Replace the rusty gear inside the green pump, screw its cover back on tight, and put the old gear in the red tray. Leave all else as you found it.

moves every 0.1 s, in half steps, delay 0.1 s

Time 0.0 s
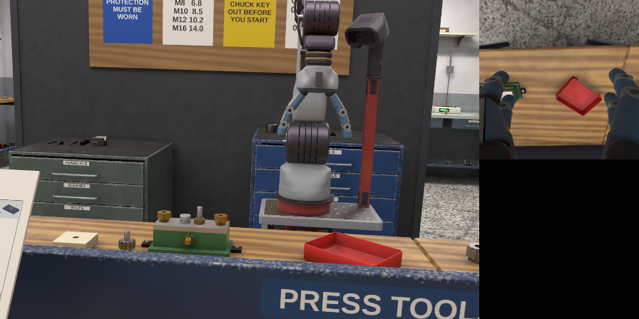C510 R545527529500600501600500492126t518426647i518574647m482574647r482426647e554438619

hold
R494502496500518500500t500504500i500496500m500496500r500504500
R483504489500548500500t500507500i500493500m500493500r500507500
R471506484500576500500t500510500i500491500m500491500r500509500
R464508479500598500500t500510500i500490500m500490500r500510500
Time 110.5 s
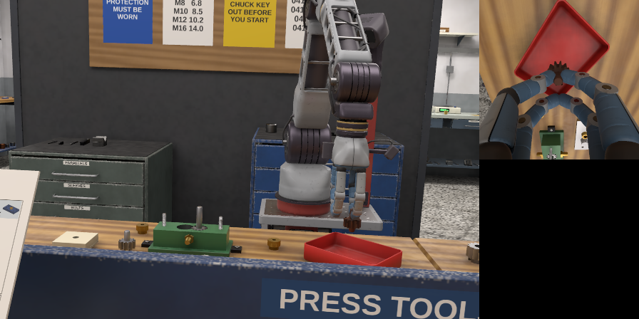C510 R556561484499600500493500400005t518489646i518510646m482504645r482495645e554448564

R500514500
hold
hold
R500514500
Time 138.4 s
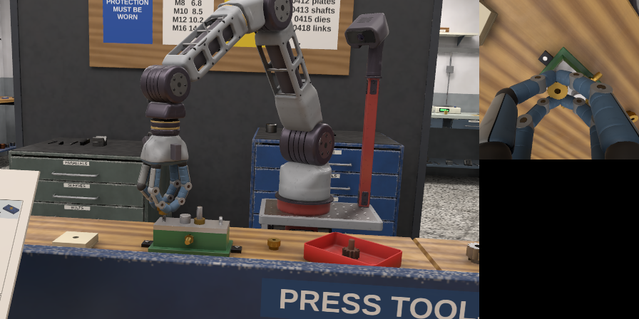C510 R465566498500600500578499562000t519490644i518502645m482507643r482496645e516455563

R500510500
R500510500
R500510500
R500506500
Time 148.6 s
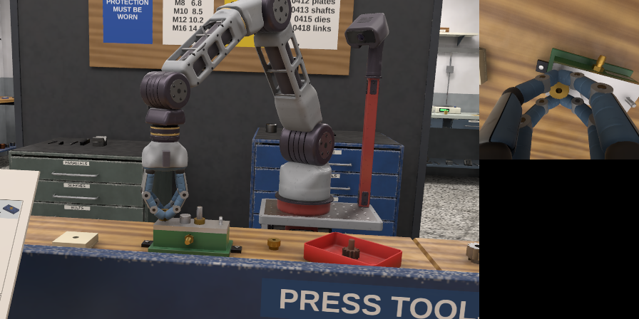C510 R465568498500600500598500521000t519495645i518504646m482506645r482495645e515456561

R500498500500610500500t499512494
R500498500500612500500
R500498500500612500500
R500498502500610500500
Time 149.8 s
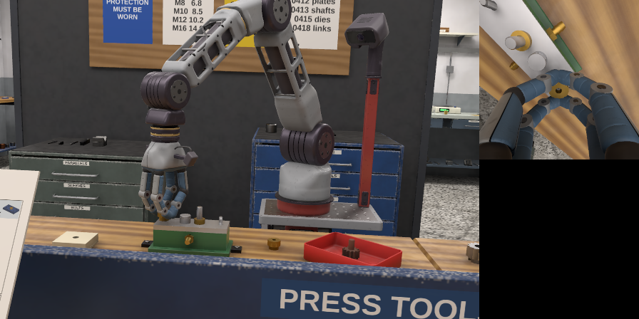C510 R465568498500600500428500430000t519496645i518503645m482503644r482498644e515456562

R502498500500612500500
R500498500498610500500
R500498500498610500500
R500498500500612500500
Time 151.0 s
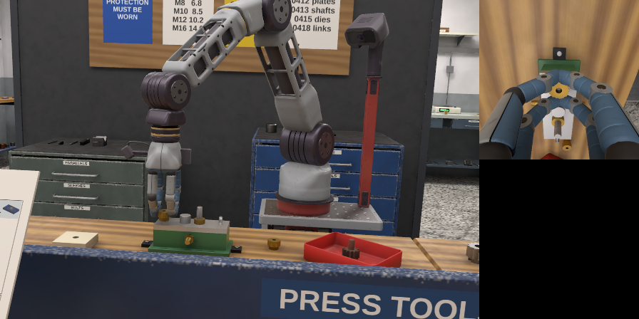C510 R465569498500600500513500599000t519496645i518503645m482503645r482498644e515456561

R500498500500540500500i500480489
hold
R500498500500502500500
Rr500518490
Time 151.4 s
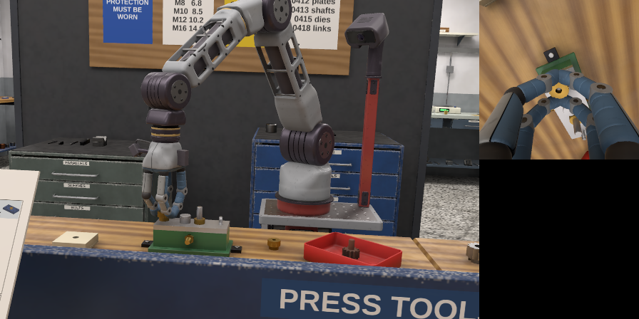C510 R465569498500600500545500589000t519496645i518503645m482503645r482498644e515456562

Rm500481490
Rt499513493
hold
hold
hold
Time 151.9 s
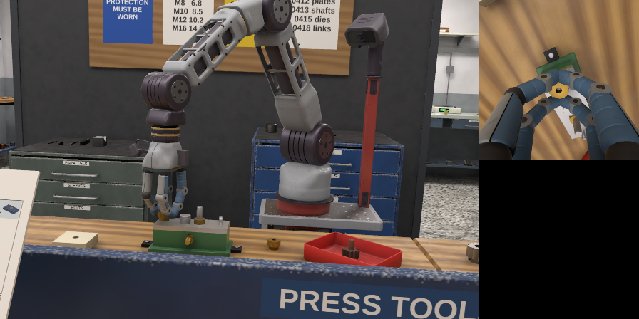C510 R465568498500600500545500589000t519497645i518503645m482503645r482498645e515456562

hold
R498498500500498500500t499511494i500482490m500484491r500516491
R498496500500496500500t499502498i500494496m500494496r500505497
R500494500500492500500t499492501i500507500m500507501r500492501
R500492500500484500500t499489502i500512501m500511502r500488502
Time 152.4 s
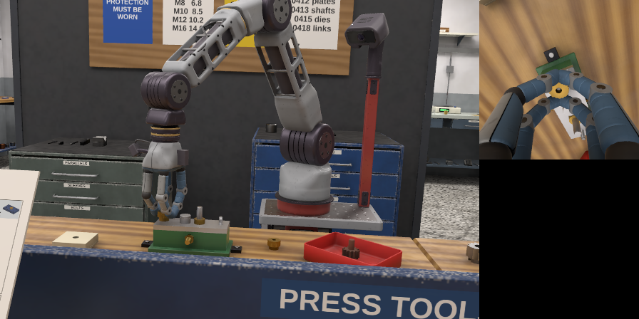C510 R465568498500600500543500590000t519496645i518503645m482503645r482497645e515456562

R500488498500464500500t499489502i500512502m500513502r500487502
R500486500500442500500t499492502i500510502m500511502r500489502
R500492500500416500500t500498501i500504501m500505501r500496501
R500496500500396500500t500501500i500500499m500499500r500501500
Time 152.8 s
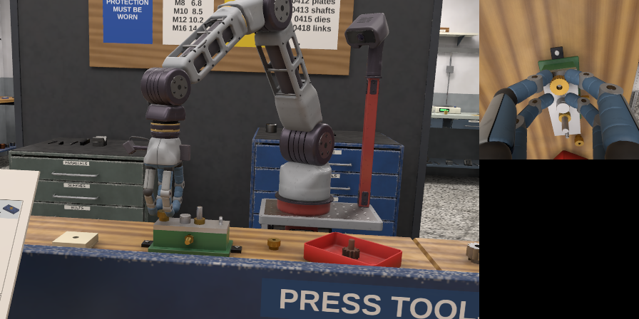C510 R465566498500600500511500599017t518484647i518516647m482516647r482483647e515456562

R500500500502386500500t500502499i500498499
R500500502502384500500
R500502500500382500500
R500500500500382500500
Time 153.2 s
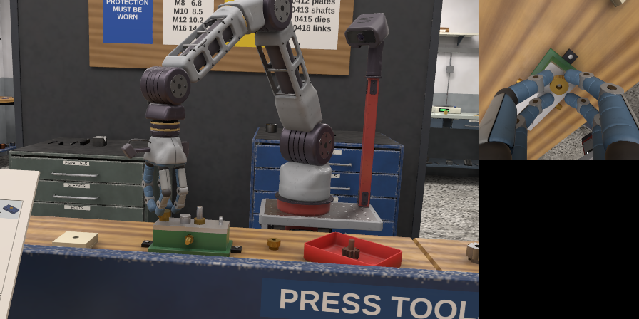C510 R465566498500600500433500574014t518486647i518515646m482515647r482485647e515456562

R500500500500384500500
R500500500500384500500
R500500500500384500500
R500500500500384500500
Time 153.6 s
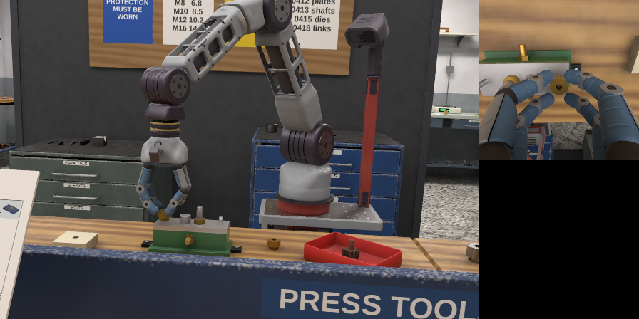C510 R465566498500600500400500496013t518486647i518515646m482515647r482485647e515456562

R500500500500382500500
R500500500500382500500
R500500500500384502500
R500500500500384502500
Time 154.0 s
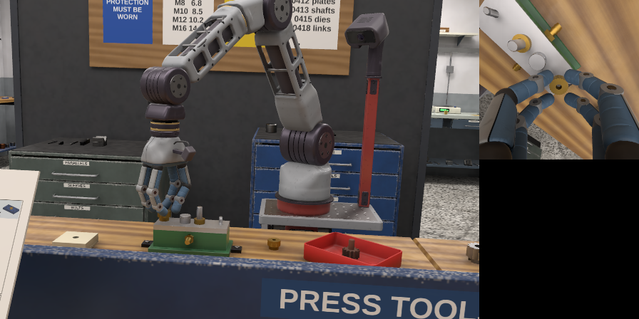C510 R465566498500600500439500421013t518486647i518515646m482515647r482485647e515456562

R500500500502384500500
R500500500502384500500
R500500500500382500500
R500500500500382500500
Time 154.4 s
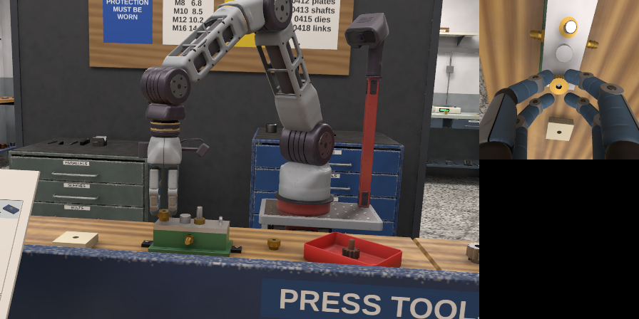C510 R465566498500600500510500401013t518486647i518515646m482515647r482485647e516456562

R500500500502384500500
R500500500502384500500
R500500500500384500500
R500500500500384500500
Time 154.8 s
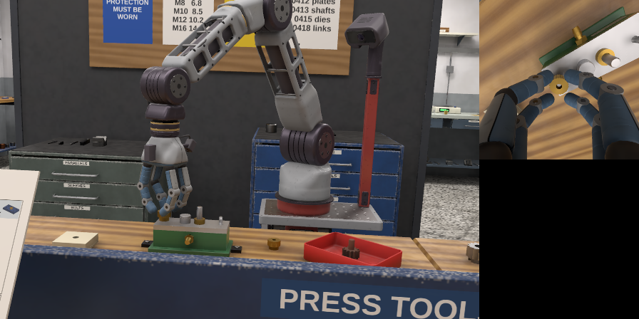C510 R465566498500600500589500454013t518486647i518515646m482515647r482485647e515456562

R500500500500382500500
R500502500500386500500
R500506500500404502500
R500510500500428502500
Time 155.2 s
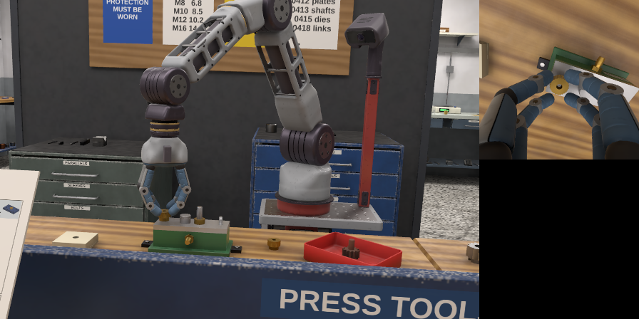C510 R465566498500600500593500536013t518486647i518515646m482515647r482485647e515456562

R500510500500452500500
R500508500500472500500
hold
R500502500500498500500
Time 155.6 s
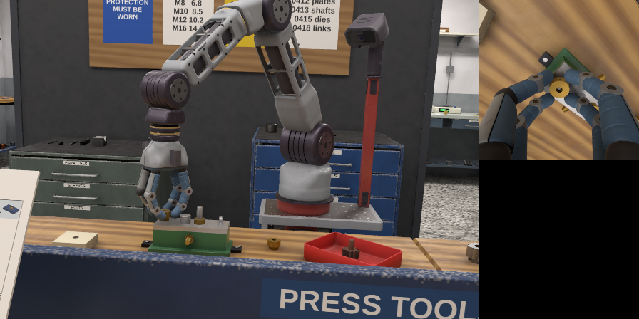C510 R465568498500600500578500563013t518486647i518515646m482515647r482485647e515456562

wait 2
Rt500502500m500498500r500502500
Rt500505500i500496500m500495500r500505500
R500500500500502500500m500495500r500505500
R500500500500504500500t500505500i500496500m500494500r500506500
R500500500500506500500t500505500i500496500m500494500r500506500
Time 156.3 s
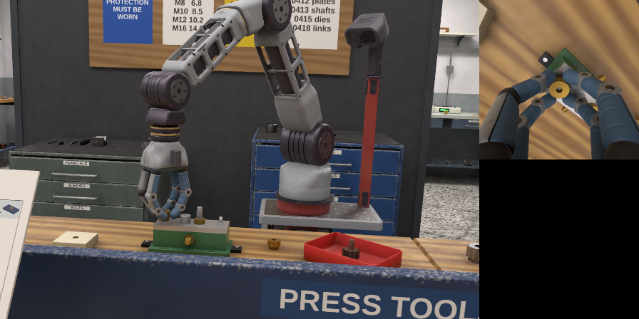C510 R465568498500600500578500563007t518489647i518512646m482511647r482489647e515456562

R500500500500510500500t500499500i500496501m500499500r500506500
R500500502500526500500t500499499i500495500m500500499
R500502502500546500500i500494500r500504499
R500502500500574500500t500506498i500494497m500491497r500508496
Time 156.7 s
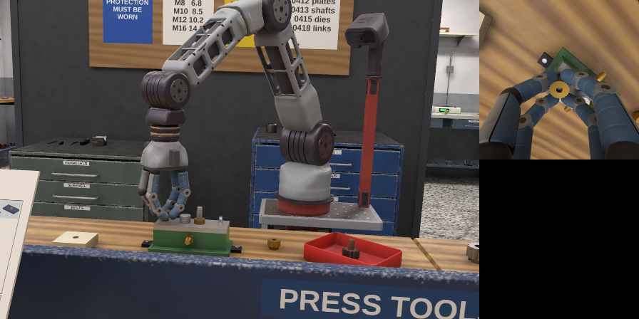C510 R465568498500600500584500554004t518490647i518509647m482510648r482492648e515456562

R500502500500598500500t500512496i500487493m500483493r500516492
R500500500500608500500t500516493i500480488m500476488r500522487
R500500500500610500500i500481489m500479489r500521488
R500500500498612500500t500514493i500479489m500477488r500523487
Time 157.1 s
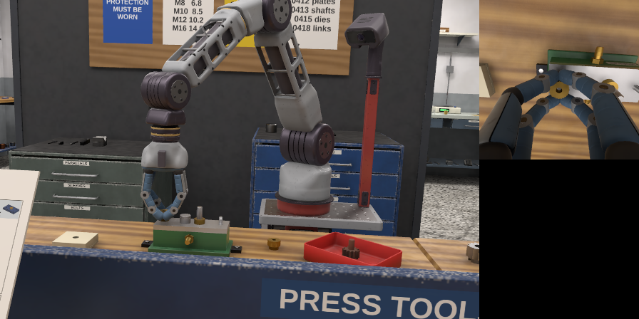C510 R465568498500600500600500491000t519494646i518506646m482506646r482495647e515456561

R500498502498612500500
R500498502500610498500
R500500500500610498500
R500500500500612500500t499513493i500479488
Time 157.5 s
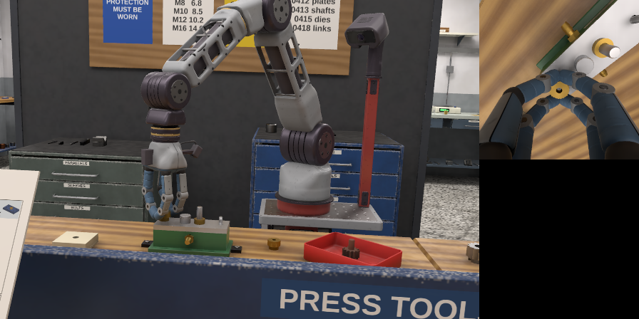C510 R465568498500600500561500420000t519495645i518506646m482506646r482495646e515456562

R500500500500612500500
R500500500498610500500
R500500500498610500500
R500498500500610500500
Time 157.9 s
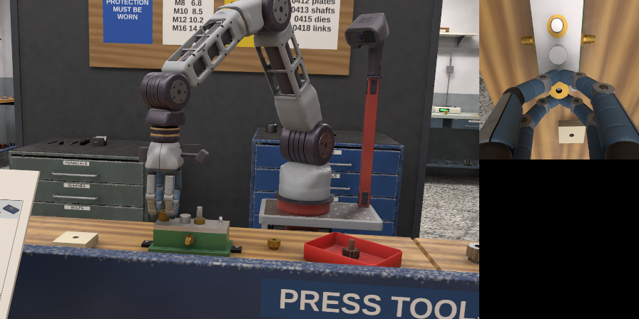C510 R465569498500600500482500402000t519495645i518506646m482506646r482495646e515456561

R500498500500612500500
R500500500498612500500
R500500500498610500500
R500498500500610498500
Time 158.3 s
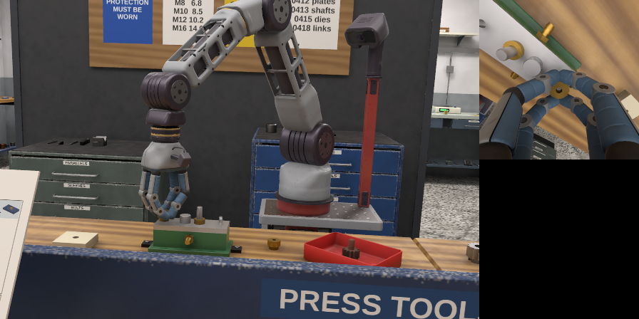C510 R465569498500600500415500447000t519495645i518506646m482506646r482495646e515456562

R500500500500610498500
R500500500500610500500
R500500500500612500500
R500500500498612500500
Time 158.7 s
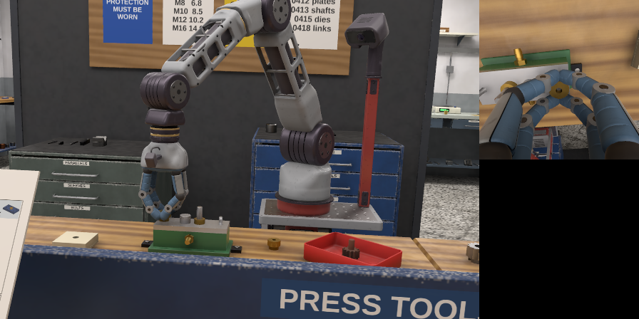C510 R465569498500600500403500526000t519495645i518506646m482506646r482495646e515456561

R500500500498610500500
R500500500500610500500
R500500500500612500500
R500500500500612500500
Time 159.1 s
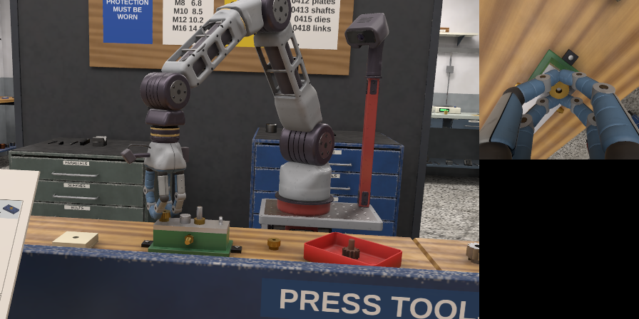C510 R465569498500600500454500589000t519495645i518506646m482506646r482495646e515456561

R500500500500608500500
R500500500500592500500
R500500500500570500500t499511495i500482491m500481490r500520490
R500498500500540500500t499509496i500486493m500484492r500517492
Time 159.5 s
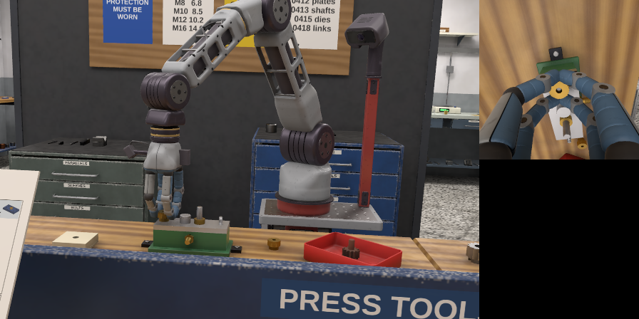C510 R465569498500600500522500598000t519495645i518506646m482506646r482495646e515456561

hold
hold
Rr500518491
Rr500517491
R500500500500498500500t499505497i500490495m500490495r500511494
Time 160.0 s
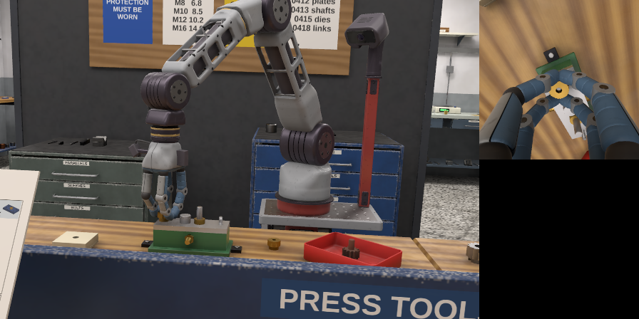C510 R465569498500600500545500589000t519495646i518506646m482506646r482495647e515456561

R500498500500496500500t499497500i500500499m500500499r500500498
R500496500500492500500t499492500i500507500m500508500r500492499
R500494500500484500500t500491501i500508501m500509501r500491500
R500490500500464500500t500492501i500508501m500509501r500492501
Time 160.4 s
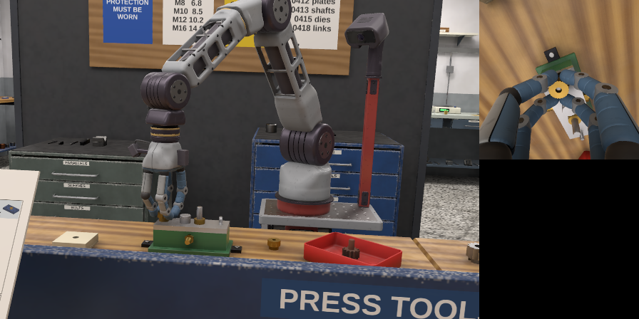C510 R465568498500600500541500591005t518489646i518511646m482509646r482490646e515456562

R500490500500442500500i500504501
R500492500500416500500t500499500i500501500m500501500r500499500
R500496500500396502500t500501500i500499500
R500498500500386502500r500501500
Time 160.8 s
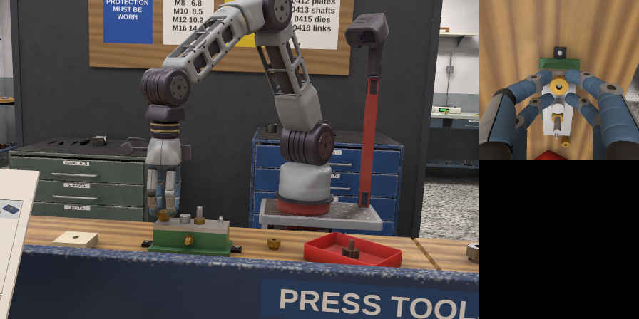C510 R465566498500600500491500600016t519484647i518516647m482516647r482485647e515456562

R500500500502382500500t500501500
R500500500502382500500
R500500500500384500500
R500500502500384500500
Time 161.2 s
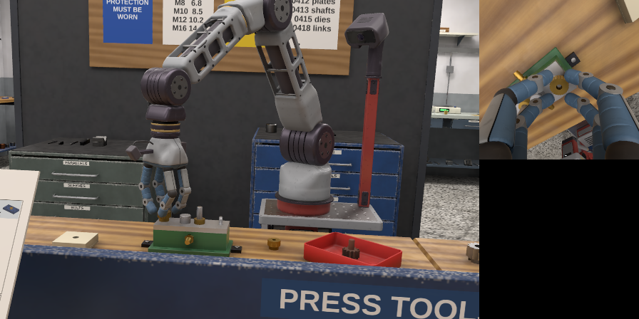C510 R465566498500600500418500557014t519485647i518515647m482515647r482485647e515456562

R500502500500384500500
R500500500500384500500
R500500500500382500500
R500500500500382500500
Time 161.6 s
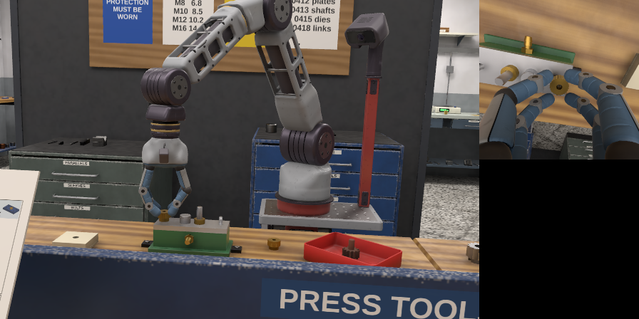C510 R465566498500600500403500474014t519485647i518515647m482515647r482485647e515456562

R500500500502384500500
R500500500502384502500
R500500500500384500500
R500500500500384500500
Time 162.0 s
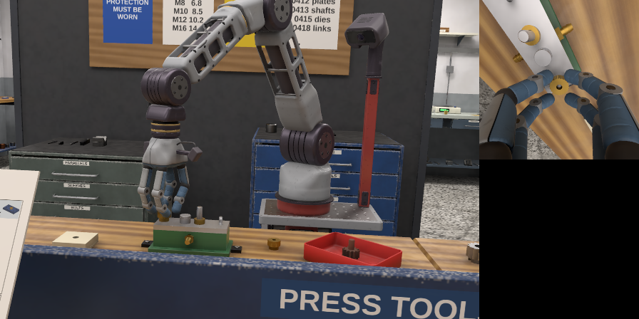C510 R465566498500600500458500409014t519485647i518515647m482515647r482485647e516456562

R500500500500382500500
R500500500500382500500
R498500500500384500500
R500500500502384502500
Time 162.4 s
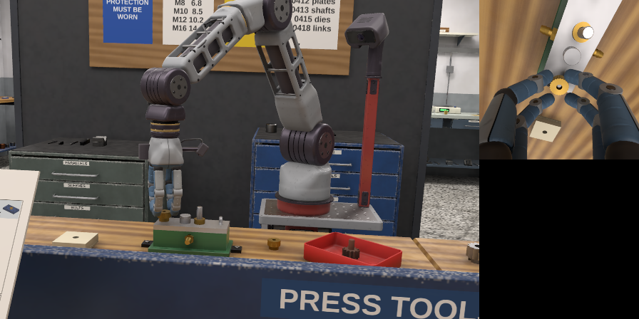C510 R465566498500600500542499409014t519485647i518515647m482515647r482485647e515456562

R500500500502384502500
R500500500500384500500
R500500500500382500500
R500500500500382500500
